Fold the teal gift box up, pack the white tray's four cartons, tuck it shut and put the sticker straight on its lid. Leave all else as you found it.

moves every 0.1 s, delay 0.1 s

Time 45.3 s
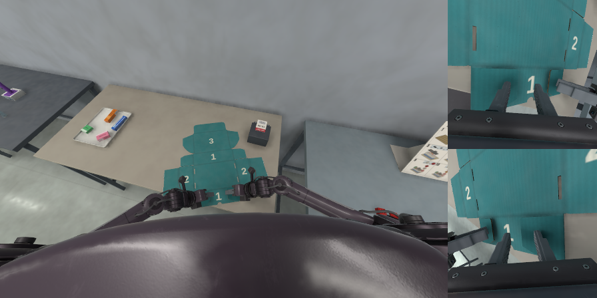C558 R507694301441580513581558512039e603610250 L481694298552580529581443511040e393609230

R509474501501500494500 L492476498499500506500
R517470502502500490500 L483470497499500509500
R527473503502500488500 L473472496499500512500
R541480513501500491500 L457479500499500509500
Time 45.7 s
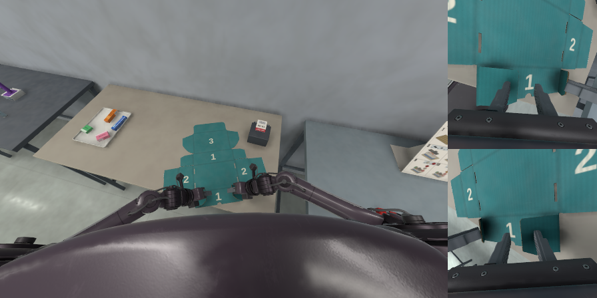C558 R511686302449585514586550512040e607606250 L477686297546585528586450512040e388605230

R551488523501500495500e521473508 L445487507499500505500
R551499533501500493500 L441499517498500507500
R547509539501500490500 L443510525498500511500
R545514543501500488500 L444514528498500512500
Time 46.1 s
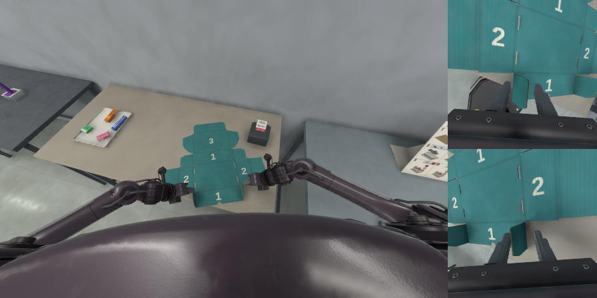C558 R531681312459590516591539513040e614596254 L455680301535590526591461513040e379593232

R544515542502500487500 L446515527498500512500
R539514537502500488500 L452513524499500512500
R533511530502500490500 L459511520499500510500e502502515
R525507521501500493500 L470507513499500507500
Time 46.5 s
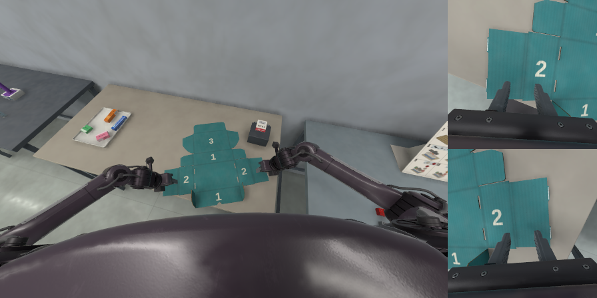C558 R550687329476596517597522514040e611597261 L432687312518595524597478514040e379593236

R515505513501500496500 L481504508500500505500
R507502506501500498500 L492502503500500503500
R503500501 L498500500
hold
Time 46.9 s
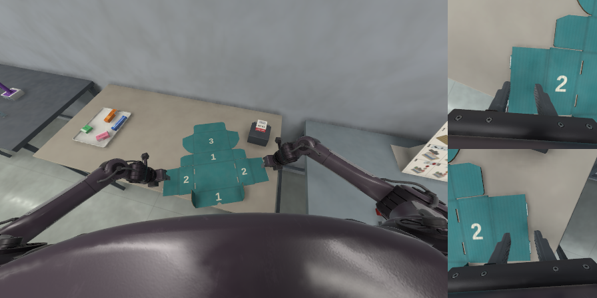C558 R557690336483597518598515514040e610598264 L422689317510597523598486514040e379593240

hold
R496512499 L497512498
R494524500500500499500 L495524497
R494523499500499497500 L497524498499499503500
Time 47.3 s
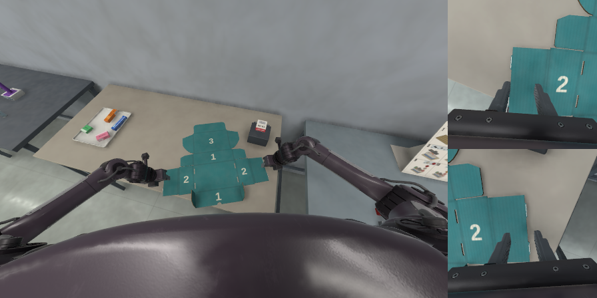C558 R557692337483597519598515514040e608599265 L421691317510597523598486514040e380594240

R497516499501499495500 L500517500499499505500
R499509499501500496500 L502510499500500504500
R498504498 L503504499
R497501498 L505501500
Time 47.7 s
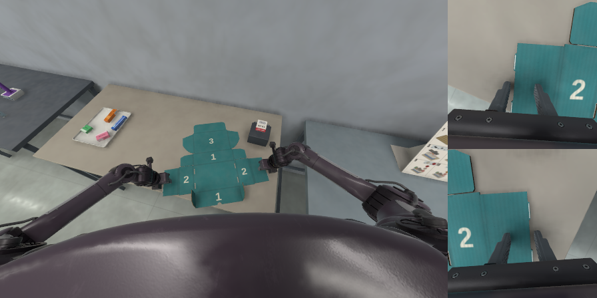C558 R555700336488597519598509515040e605602265 L421700316505597522599491515040e383598241

R494501498 L508500500
R490501497 L511500501
R488500497 L511500501
R491500498 L510500501
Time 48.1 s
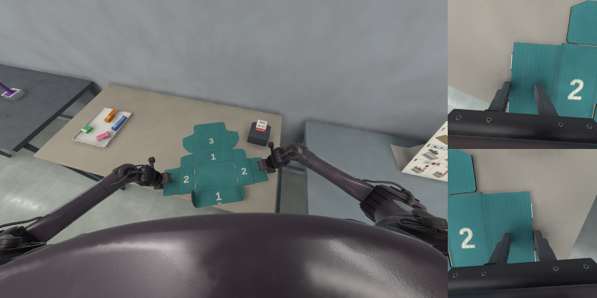C558 R553700336489598519599508514041e603603266 L423700317504598522599493515041e384599242

hold
R491497498500499504500 L509496501501501496500
R491493497 L510493501501501495500
R490489497 L510489500
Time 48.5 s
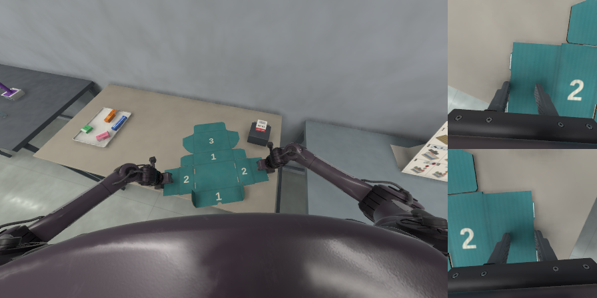C558 R553700336490598519599507514041e603603266 L423699317503598522599494515042e384600242

R489487497500500502500 L511486500501500498500
R486484497500500501500 L513483500500500500500
R484481497500499500500 L516481501500501500500
R481481496500499500500 L520481502500501500500
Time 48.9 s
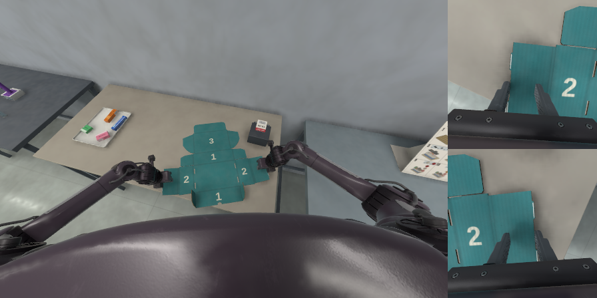C558 R553694336492598520599506514042e604602266 L424694317502598521599495515042e383598242

R479484496500499500500e495500507 L521483502500500500500
R483491497 L517490502
hold
hold
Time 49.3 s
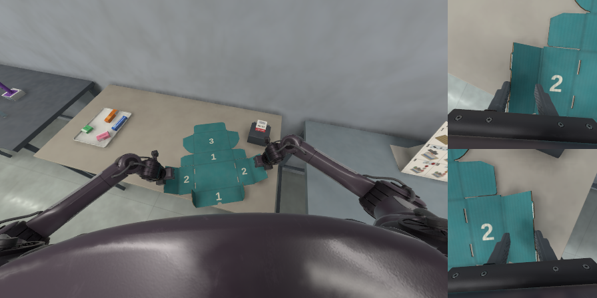C558 R548687336496598520599501514041e603602269 L428687318497598521599500515042e385599245

R492503498
R495506498500500505500 L505506500501501495500
R512520500499500511500 L489520497501501489500
R527533503497499517500 L475533495502500483500
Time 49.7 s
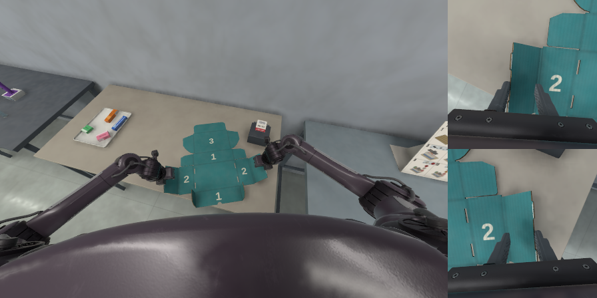C558 R549688336495598521599502514041e604602269 L428688318498598521599499515042e384599245

R520528502497499516500 L482528496503500483500
R506513500499500512500 L493513499503500488500
R495503497499500511500 L505503499503500489500
R491499496499500512500 L510498500503500488500
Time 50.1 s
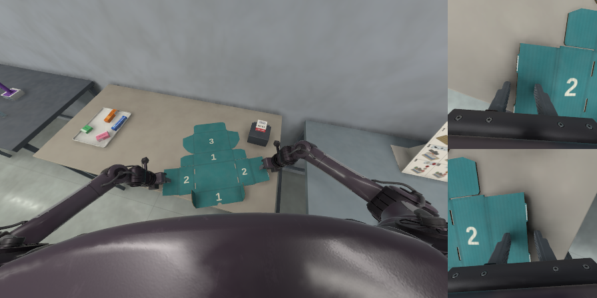C558 R556698336475595517596523515040e606601264 L421698316519595523596477514040e382596238

R489495497498501516500 L513496500502500485500
R490493498497501518500 L512494501502500482500
R493490499498500515500 L508489501502500485500
R496486499499499510500 L504485500502500490500
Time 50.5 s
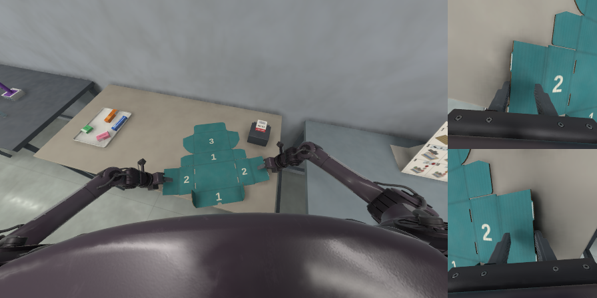C558 R552697336455588514589544513040e606602264 L425697318539588527589457513041e381596237

R493484497499500509500 L508483500502500491500
R485483496498500510500 L515484500502500490500
R480489495498500509500 L520489501501500491500
R479493497500500506500 L522494502501500494500e503505504
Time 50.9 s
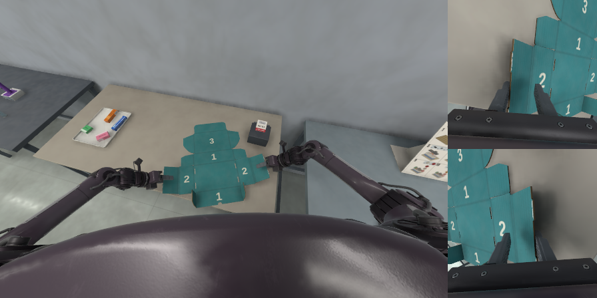C558 R548691335442580512581557512040e607601262 L429690318552580529581443512040e380594235

R479486496 L522485503
R478474496 L522473503
R474469495500500496500 L526468503499500503500
R468469493501500492500e500497506 L532470502499500507500
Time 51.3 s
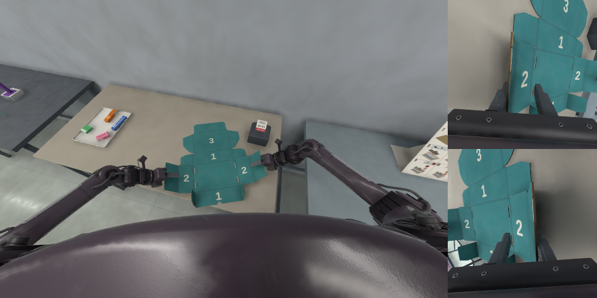C558 R539684334437577512578561512040e607601261 L438683319556577530578439511041e380594235

R462474493502500490500 L539475504499500511500
R459482493502500488500 L542482506498500513500
R457490493502500487500 L543489507498500513500
R461496494502500487500 L539496506498500512500
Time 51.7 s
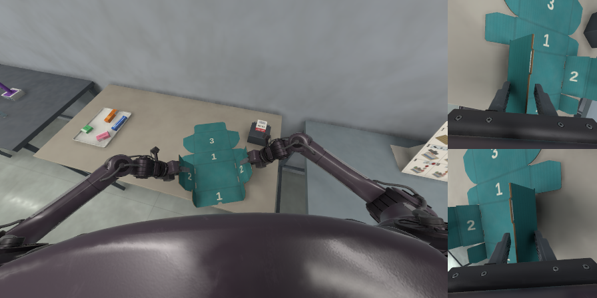C558 R523673332450585514586549513040e605602265 L454673322544586528587452513040e383598241

R477498496501500492500 L524498503499500508500
R496498499 L504499499
R523499501499499504500 L478499494500500497500
R544500505499499508500 L456500492501501492500
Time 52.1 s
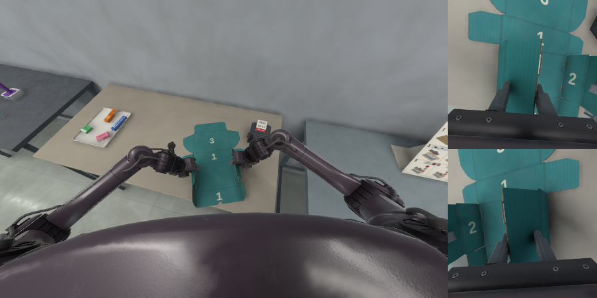C558 R513672330461591515592537513040e597606270 L464672323533591526592463514040e390604248

R554507513498500508500 L446506498501501491500
R551513524498500507500 L445513508500501493500
R537514540497499502500 L453514527498501498500
R520511553496498496500 L465511544495502503500
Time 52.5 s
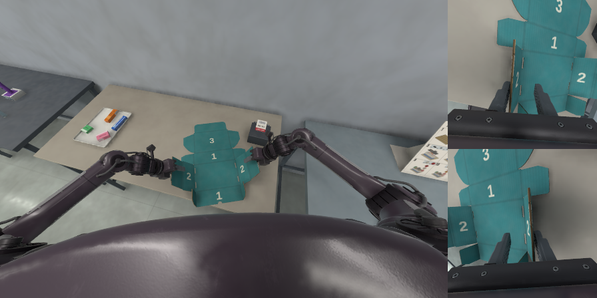C558 R533675337451586513587547513040e606600267 L443674324543586526587453512040e380595242

R504509556496497491500 L479508552494502507500
R495508552497498489500e454484559 L489507552494502510500
R488513533499499485500 L502513536494501514500
R483520512502500480500 L515521516496501518500
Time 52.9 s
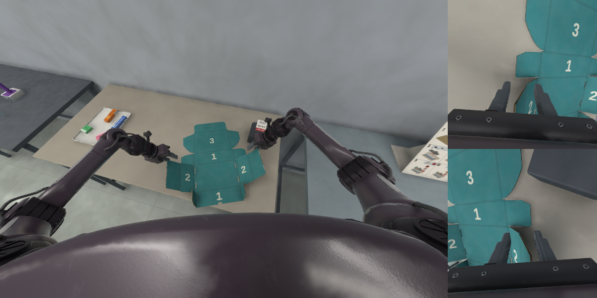C558 R537680359459591506591540513040e590597287 L432679343536591518591461513040e390599260

R482521498503500482500 L519521503498500518500
R487514496503500487500 L514514500499500513500
R494509497501500493500 L507507500499500507500
L503503500
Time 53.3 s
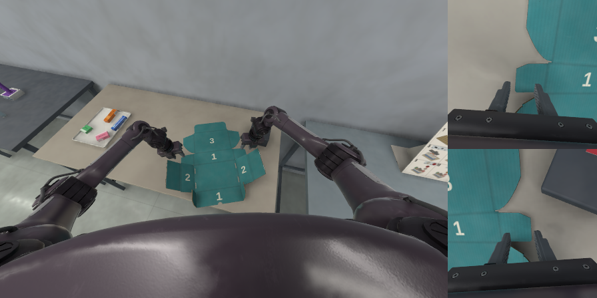C558 R530687363482598508598516514040e578597295 L438687349515598513598484514040e400601272

hold
hold
hold
L500499498
